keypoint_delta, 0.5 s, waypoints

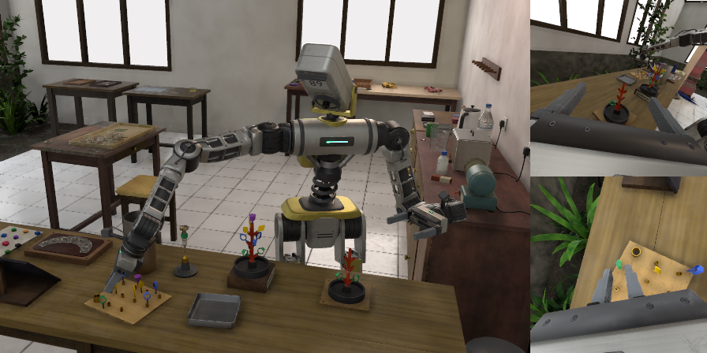R -424 765 1235, -53 85 -9, -17 0 99, 23. L 433 632 1373, -90 9 -43, -43 0 90, 110. Base. Camera 1649, 1 33 94, 100 -2 0

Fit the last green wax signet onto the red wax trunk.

R478537496500500501501501501 B500500500
